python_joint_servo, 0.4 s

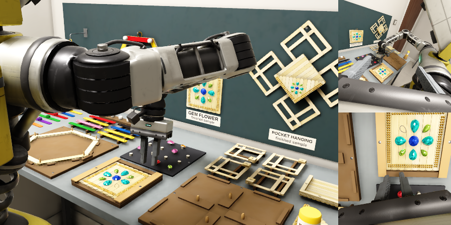R joints 95 33 -118 101 -80 69 -117, 393 -136 852, -18 0 -98, 1 100 0, 23. L joints 10 51 62 134 -37 92 0, 208 249 1233, 30 -93 -22, -94 -33 12, 110. Torso joints 412. Base. Camera -388 -503 1288, 88 35 -32, 37 -93 2
right.servo_j([1.666, 0.570, -2.059, 1.758, -1.395, 1.201, -2.037])
right.gripper.move(0.023)
left.servo_j([0.178, 0.891, 1.075, 2.338, -0.644, 1.599, 0.003])
left.gripper.move(0.110)
torso.move(0.412)
base.move(0.000, 0.000, 0.000)

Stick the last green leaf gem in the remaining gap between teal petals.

right.servo_j([1.669, 0.666, -2.077, 1.751, -1.554, 1.141, -2.477])
